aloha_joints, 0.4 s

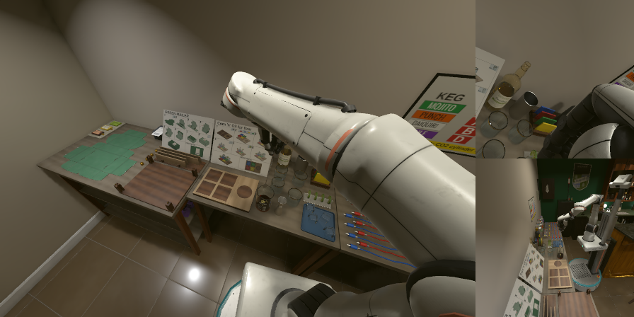R joints -37 -7 105 -70 93 52, 505 154 419, 0 -13 -99, 81 -59 8, 0, tips 21 58 176, 33 74 178, 9 77 178, -14 58 90, -30 56 81. Torso joints 566. Base. Camera 20 176 817, 70 17 -69, 24 -97 0
[-0.654, -0.116, 1.834, -1.224, 1.622, 0.903, 0.00, 0.021, 0.058, 0.176, 0.033, 0.074, 0.178, 0.009, 0.077, 0.178, -0.014, 0.058, 0.090, -0.030, 0.056, 0.081, 0.566, 0.000, 0.000, 0.000]

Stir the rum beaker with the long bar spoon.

[-0.650, -0.064, 1.953, -1.191, 1.489, 1.048, 0.00, 0.022, 0.060, 0.175, 0.033, 0.073, 0.177, 0.009, 0.077, 0.178, -0.014, 0.058, 0.089, -0.030, 0.056, 0.081, 0.566, 0.000, 0.000, 0.000]
